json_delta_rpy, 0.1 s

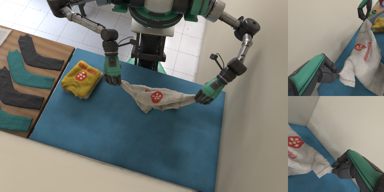R 500 -161 265, 25 5 -97, 95 19 26, 0, tips 14 43 124, 24 52 126, 5 48 123, -13 47 122, -28 49 109. L 535 239 265, 19 -18 -97, -70 67 -26, 0, tips 10 -41 125, 17 -51 126, 4 -53 127, -12 -47 122, -28 -48 109. Base. Camera 849 -71 1031, -36 6 -93, -8 99 9

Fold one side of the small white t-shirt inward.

{"base": {"forward": -0.6, "left": 5.1, "turn_left": -2.6}}
